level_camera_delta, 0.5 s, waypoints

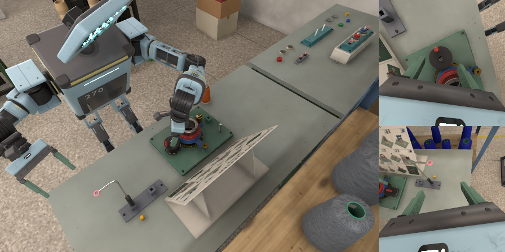R -415 616 295, 61 72 -34, -48 0 -88, 89. L -103 779 568, -27 96 -1, -7 -1 100, 79. Base. Camera 1750, -3 78 62, 100 4 0

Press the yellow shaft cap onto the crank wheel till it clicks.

R559585462500459500482 L493466553497460511500 B500500500
